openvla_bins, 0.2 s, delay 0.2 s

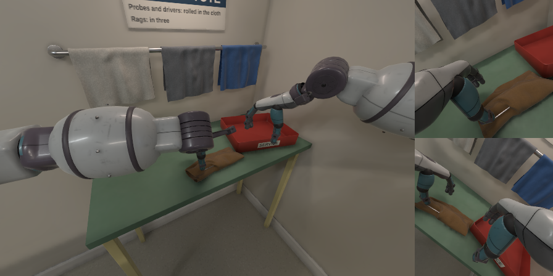R 201 -25 581, -6 80 59, -61 -50 61, 93, tips 21 1 154, 30 115 155, 6 115 155. L -42 69 588, 8 71 70, 43 61 -67, 85, tips 21 -5 153, 30 -110 154, 6 -111 154. Base. Head -17 33. Camera 437, 0 -84 -54

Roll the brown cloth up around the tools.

114 126 135 124 126 140 255 129 124 127 128 132 127 128 132 127 128 128 128 132 135 123 183 128 128 128 128 128 128 128 128 128 128 128 128 128 128
